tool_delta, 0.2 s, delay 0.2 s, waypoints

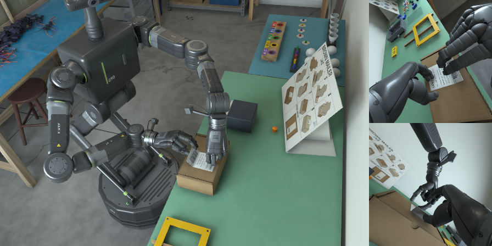R -55 908 765, 75 58 -33, 57 -81 -13, 34, tips 15 23 125, 24 71 125, 6 72 125, -10 40 66, -21 39 60. L 27 932 753, 4 98 22, 17 -22 96, 36, tips 15 -21 124, 24 -72 125, 6 -73 125, -10 -40 67, -22 -39 60. Base. Camera 1825, -6 70 71, 100 9 0

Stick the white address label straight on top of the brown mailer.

R499494492501501499499t500500499i500500500m500500500r500500500l500500500 L501499505499501500505t500500500i501491501m500498501r500500500l500500500 B500500500
